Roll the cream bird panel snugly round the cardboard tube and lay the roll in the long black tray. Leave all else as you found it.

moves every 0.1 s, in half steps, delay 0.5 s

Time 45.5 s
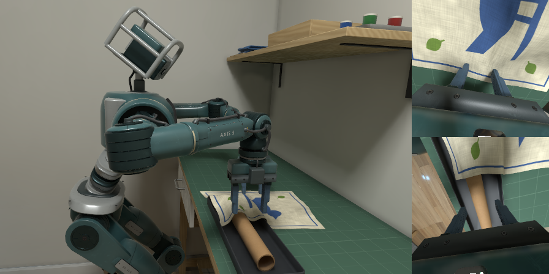C511 R526579422500600500599500517065e465530379 L541598504500600500401500489051e511530572

L490504566502498501500
L490504566
L490504566502498501500
L490504566
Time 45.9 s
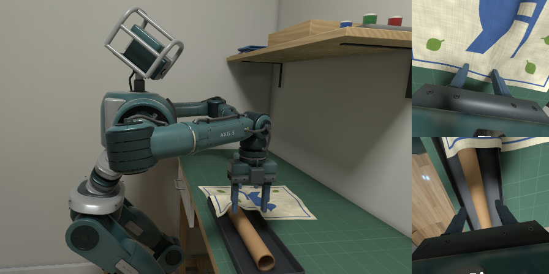C511 R526579422500600500599500517065e465530379 L539598517500600499401500487051e509529586

L489504565500498500500
L489504565500496500500
L490504566
L490504566502498501500
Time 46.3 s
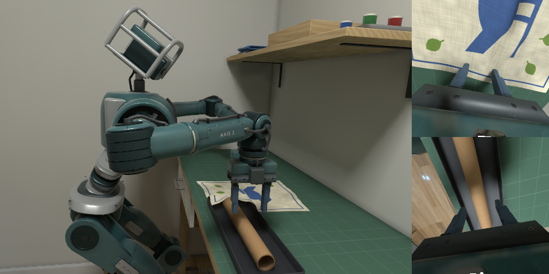C511 R526579422500600500599500517065e465530379 L537598530500600499401500486051e505529598

L490504563
L492504555503498499500
L493504542
L496504528
